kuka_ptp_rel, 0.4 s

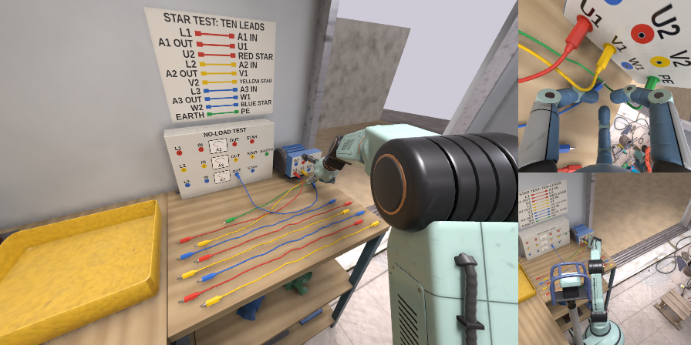R joints 34 13 89 26 31 34, 579 -315 904, 57 -23 -79, 4 -95 31, 19, tips 0 -18 133, 15 9 132, -16 9 133. Torso joints 40. Base. Head -24 30. Camera 100 173 1307, 79 -35 -51, -41 -91 0

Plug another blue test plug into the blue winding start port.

PTP_REL {A1 -2.53, A2 3.41, A3 -0.46, A4 -9.18, A5 -4.77, A6 13.91}
